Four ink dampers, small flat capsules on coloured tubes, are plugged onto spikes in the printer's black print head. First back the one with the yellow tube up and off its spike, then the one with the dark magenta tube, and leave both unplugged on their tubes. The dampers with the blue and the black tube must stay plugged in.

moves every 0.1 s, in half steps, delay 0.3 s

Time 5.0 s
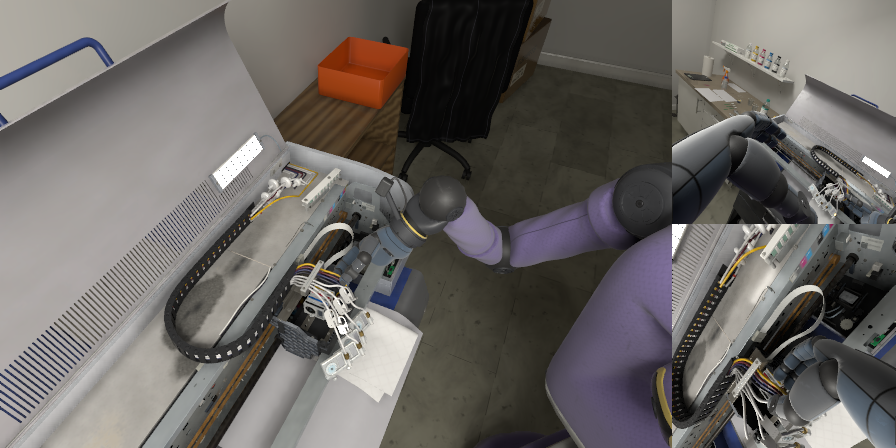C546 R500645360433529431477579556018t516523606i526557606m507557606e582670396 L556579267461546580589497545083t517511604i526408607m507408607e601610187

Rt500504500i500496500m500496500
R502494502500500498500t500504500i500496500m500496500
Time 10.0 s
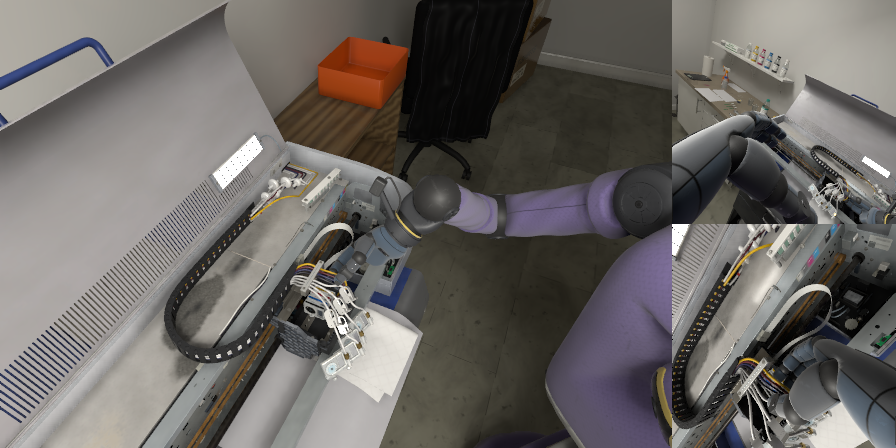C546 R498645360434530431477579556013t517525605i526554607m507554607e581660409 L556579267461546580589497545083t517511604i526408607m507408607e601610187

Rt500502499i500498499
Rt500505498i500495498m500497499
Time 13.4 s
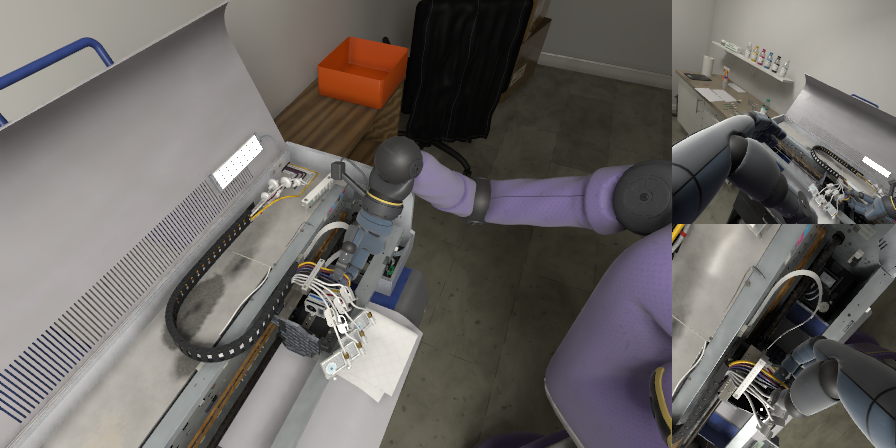C546 R499642360449540424516591538002t517531605i526549606m507549606e569650411 L556580267461546580589497545083t517511604i526408607m507408607e601610187

hold
R507490497497498496500e494490503
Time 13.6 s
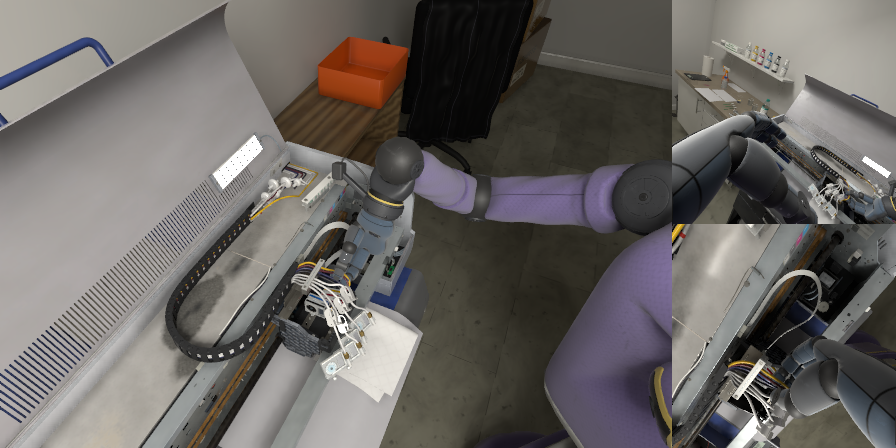C546 R499642360449540424516591538002t517531605i526549606m507549606e569649411 L556579267461546580589497545083t517511604i526408607m507408607e601610187

R507488497492498487500e490476510
R506486497488500478500i500495499m500495499e484466513
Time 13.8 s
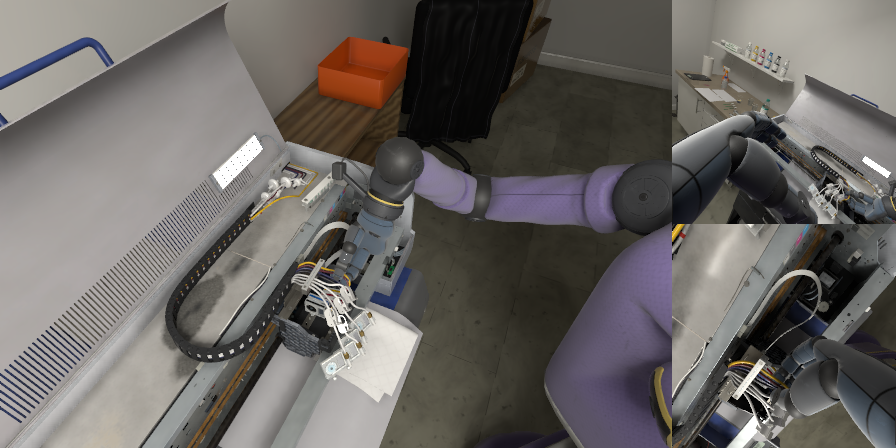C546 R499642360449540424516591538002t517531605i526549606m507549606e569649411 L556580267461546580589497545083t517511604i526408607m507408607e601610187

R504484497487500472500e479464510
R504482497487500472500e479464506
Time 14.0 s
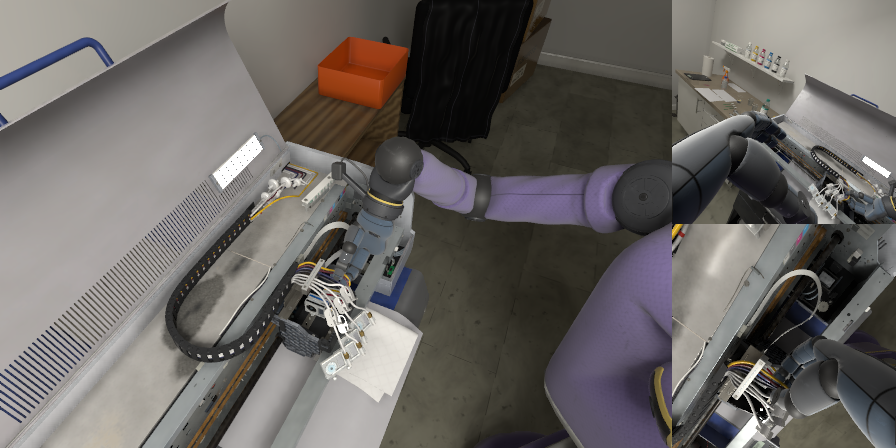C546 R499642360450540424517591537002t517531605i526549606m507549606e569648412 L556579267461546580589497545083t517511604i526408607m507408607e601610187

R502482498485498474500i500495498m500495498e481466506
R502484498488498480500e484472503
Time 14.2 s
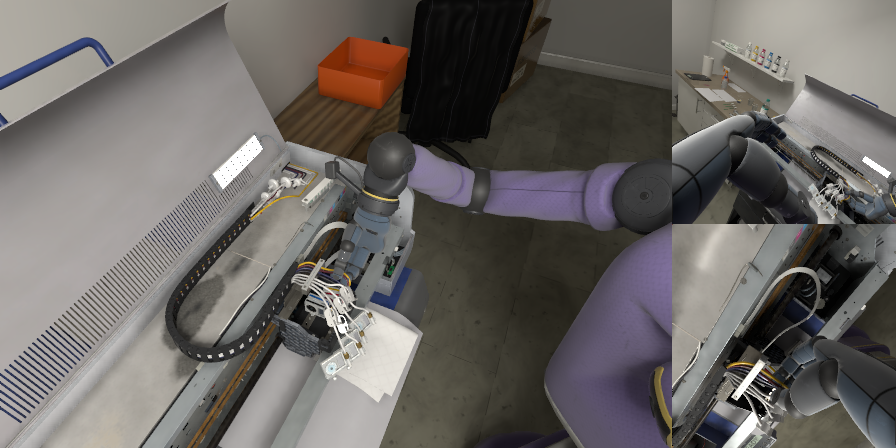C546 R499641360453541422525591533002t517531605i526549606m507549606e568645414 L556579267461546580589497545083t517511604i526408607m507408607e601610187

R503486495492500487500e488480500
R503486495495500493500e492488500
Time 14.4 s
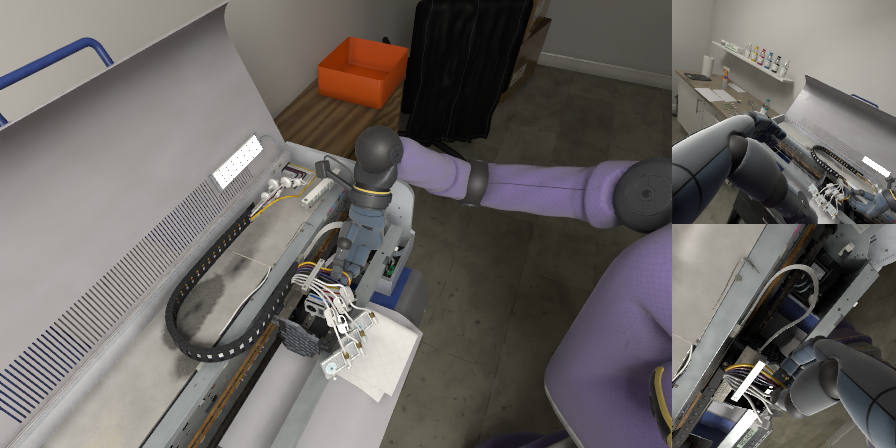C546 R499641360457542420535589529002t517531605i526549607m507549607e566641414 L556579267461546580589497545083t517511604i526408607m507408607e601610187

Ri500494497m500494497
hold
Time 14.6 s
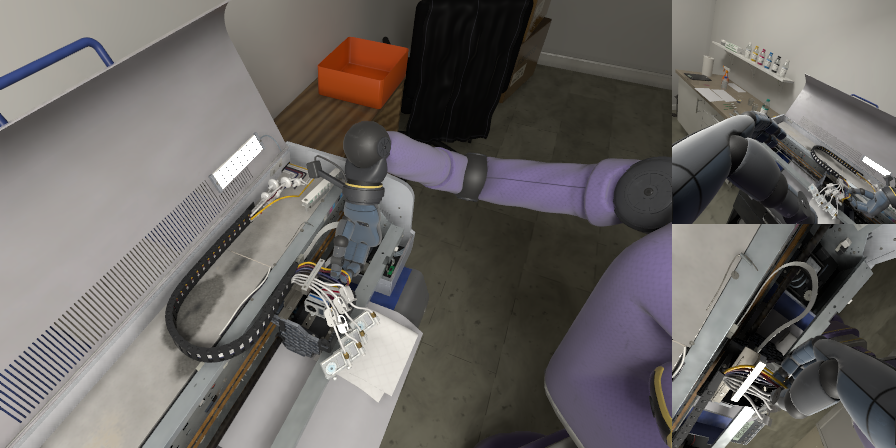C546 R498640361461542418542587525002t517531605i526549607m507549607e564638415 L556580267461546580589497545083t517511604i526408607m507408607e601610187

Ri500494496
Rm500494496
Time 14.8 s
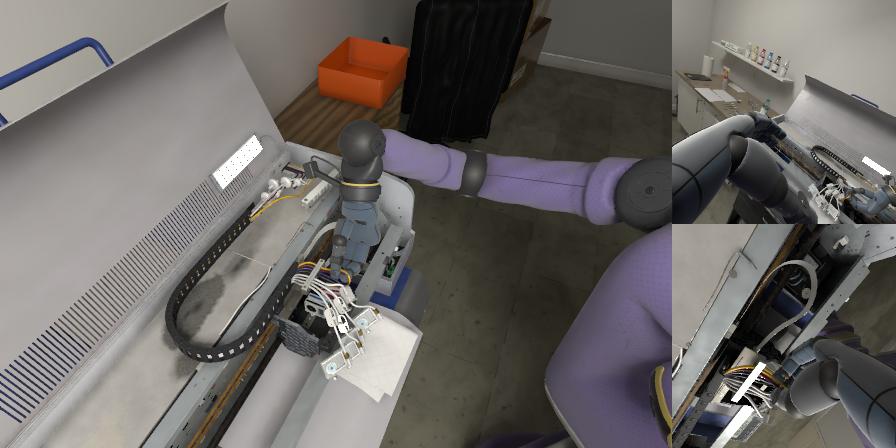C546 R498640361463542417546586523003t517531605i526550607m507550607e564637415 L556580267461546580589497545083t517511604i526408607m507408607e601610187

hold
hold
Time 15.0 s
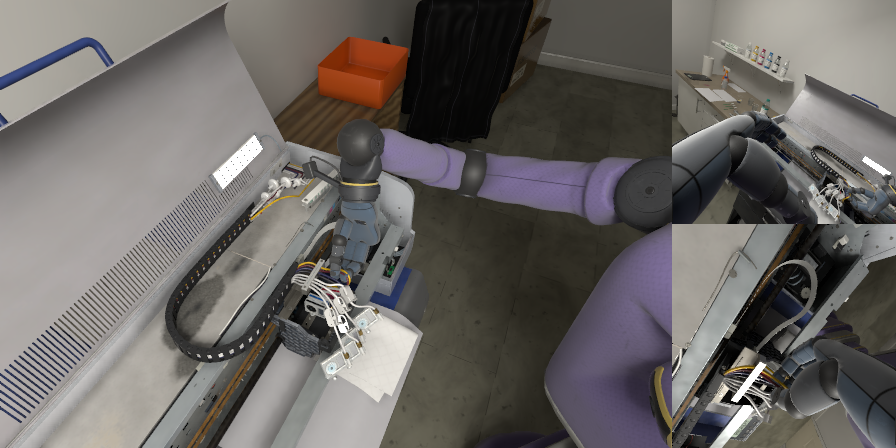C546 R498640361463542417546586523003t517531605i526550607m507550607e564637415 L556580267461546580589497545083t517511604i526408607m507408607e601610187

R506488497498500498500
R506488497495500495500e494488501
